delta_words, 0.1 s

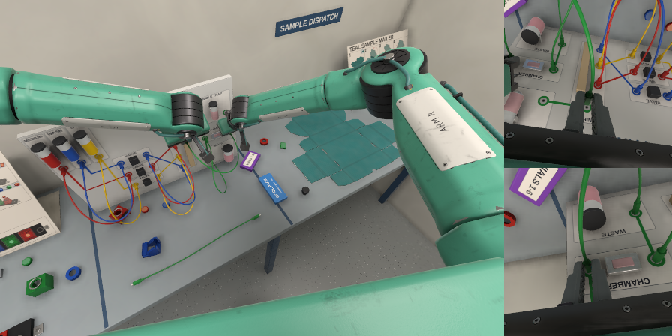R -82 588 647, -28 81 51, -87 0 -49, 10. L -193 478 489, -27 83 49, -87 0 -49, 10. Base. Camera 760, 0 78 63, 100 0 0

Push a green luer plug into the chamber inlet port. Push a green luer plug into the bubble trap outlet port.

R right 0 tipaway 0 open 12 L right 0 close 10 B500500500
